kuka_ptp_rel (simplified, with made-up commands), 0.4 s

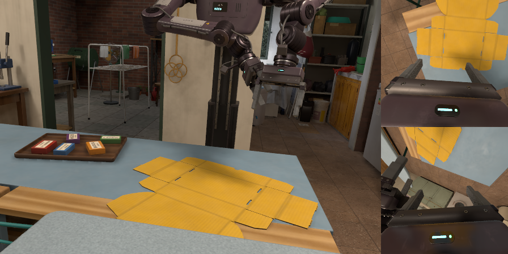R joints 58 11 -89 91 -34 -41 33, 470 178 1054, 43 50 -75, -84 -9 -54, 110. L joints 92 35 -120 77 -43 0 -66, 629 201 1041, 32 -13 -94, -36 -93 0, 110. Torso joints 945. Base. Camera 1495 118 1200, -95 -18 -26, -20 98 6

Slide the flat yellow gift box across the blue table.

R: PTP_REL {A1 16.38, A2 -10.65, A3 -18.75, A4 -11.40, A5 -10.16, A6 14.45, A7 -10.64}
L: PTP_REL {A1 0.05, A2 0.01, A3 0.02, A4 0.32, A5 -0.08, A6 -0.27, A7 0.19}
